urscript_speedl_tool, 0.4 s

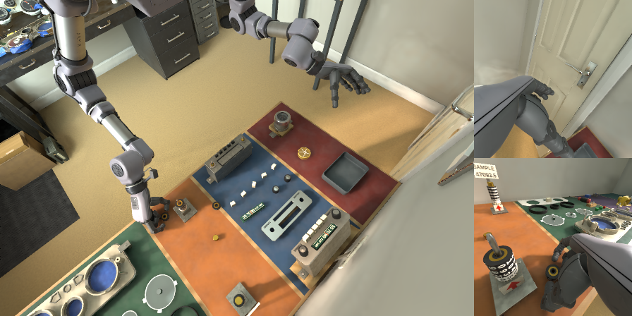R -301 780 220, 47 88 -6, -21 4 -98, 25, tips 16 19 108, 23 74 110, 5 43 74, -11 40 66, -27 38 59. L 316 587 542, 38 58 -72, -89 1 -46, 96, tips 15 12 123, 26 -105 124, 5 -106 125, -16 -106 122, -40 -102 103. Base. Camera 778, -7 87 49, 100 8 0

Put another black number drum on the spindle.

speedl(in_tool([-0.002, -0.001, 0.002, 0.00, 0.00, 0.00]), a=5) # right
rq_move(216) # right
set_thumb([0.000, 0.010, 0.001]) # right
set_index([-0.002, -0.017, 0.000]) # right
set_middle([0.000, 0.000, 0.000]) # right
set_ring([0.000, 0.000, 0.000]) # right
set_little([0.000, 0.000, 0.000]) # right
speedl(in_tool([0.000, 0.000, 0.000, 0.00, 0.00, 0.00]), a=5) # left
rq_move(0) # left
set_thumb([0.000, 0.000, 0.000]) # left
set_index([0.000, 0.000, 0.000]) # left
set_middle([0.000, 0.000, 0.000]) # left
set_ring([0.000, 0.000, 0.000]) # left
set_little([0.000, 0.000, 0.000]) # left
set_base([0.000, 0.000, 0.000])
